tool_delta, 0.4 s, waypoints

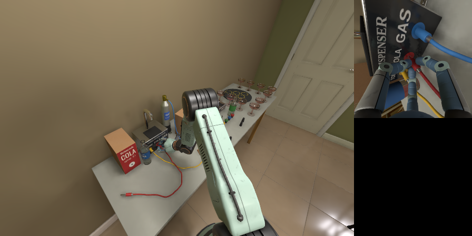R -110 713 605, -68 57 46, 27 78 -56, 13, tips 0 -11 146, 16 6 146, -14 6 146. Base. Head -38 38. Camera 772, 0 62 79, 100 0 0

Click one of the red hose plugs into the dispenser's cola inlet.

R500508498516500500516t500490501i504505501m495505501
